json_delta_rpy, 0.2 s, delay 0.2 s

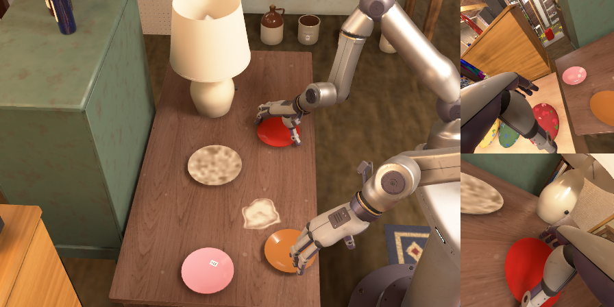R 497 -396 15, 5 -1 -100, 67 -74 4, 106, tips 17 -31 124, 30 132 126, 6 133 127, -19 133 122. L 538 245 284, 0 0 -100, -99 -11 0, 106, tips 17 12 136, 28 -115 137, 6 -116 138, -18 -116 134. Camera 802 874 1286, -8 -68 -72, -99 14 -3

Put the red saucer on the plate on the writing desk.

{"right": {"thumb": {"thumb_x": 0.0, "thumb_y": -12.0, "thumb_z": -8.2}, "index": {"index_x": -0.9, "index_y": -6.7, "index_z": 3.6}, "middle": {"middle_x": 0.0, "middle_y": 7.3, "middle_z": -5.0}, "ring": {"ring_x": 0.8, "ring_y": -7.1, "ring_z": 3.5}}}
